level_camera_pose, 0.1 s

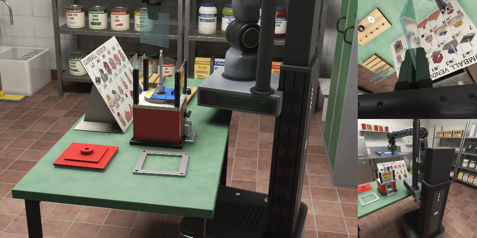R -83 310 1780, 0 100 1, -59 0 -80, 2. Base. Camera 718, 1 37 93, 100 -2 0
R479577695500600501441500420002 B500500500

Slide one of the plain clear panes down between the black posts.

R481572680500600500452500413000
